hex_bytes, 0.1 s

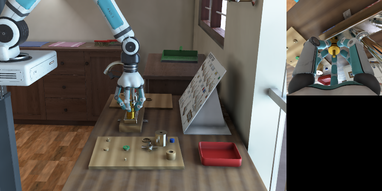R -50 455 1304, 0 100 -1, 100 0 8, 38, tips 0 -27 146, 25 -8 147, 16 22 147, -15 22 147, -25 -8 147. Base. Camera 1352, 0 30 95, 100 0 0

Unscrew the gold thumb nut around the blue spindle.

800800800800800800C518008008007E380F7FE7F37F18018107E37FE82A80F7FE800800800
